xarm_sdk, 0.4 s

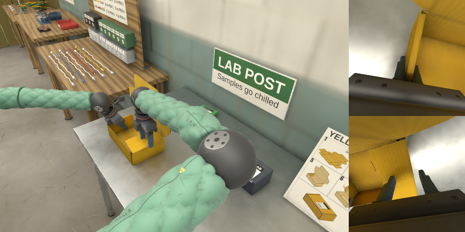R 753 64 106, -1 0 -100, -25 -97 0, 56. L 817 297 23, 43 -10 -90, -25 -97 -1, 9. Base. Camera 245 -524 787, 62 53 -59, 64 -77 -1
right.set_servo_cartesian([752.5, 64.3, 106.1, 179.8, 0.4, -14.7])
right.set_gripper_position(429)
left.set_servo_cartesian([817.2, 297.5, 23.2, -179.7, -26.4, -14.4])
left.set_gripper_position(71)
base.move(0.0, 0.0, 0.0)

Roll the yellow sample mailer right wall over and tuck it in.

right.set_servo_cartesian([760.5, 83.4, 67.3, 179.9, -5.5, -14.8])
right.set_gripper_position(478)
left.set_servo_cartesian([821.3, 296.5, 9.0, -179.7, -29.4, -14.2])
left.set_gripper_position(53)
